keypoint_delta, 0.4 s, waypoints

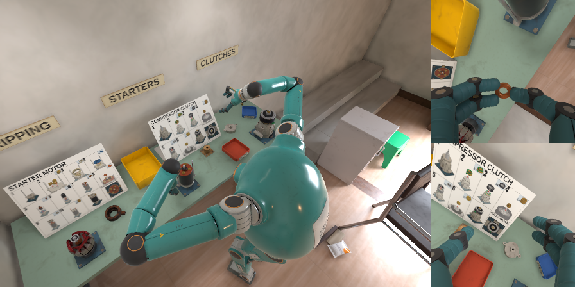R 46 735 987, -57 67 47, 30 -37 88, 85, tips 0 -52 146, 12 50 147, -12 50 147. L -238 905 548, -29 94 16, 83 33 -44, 12, tips 0 17 129, 12 -12 131, -12 -12 131. Base. Camera 1087, 0 73 68, 100 0 0

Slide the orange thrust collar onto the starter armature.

R500502500499502496501499504t500500500i500500500m500500500 L535452636548504467574524468t500497498i500504498m500503499 B500500500
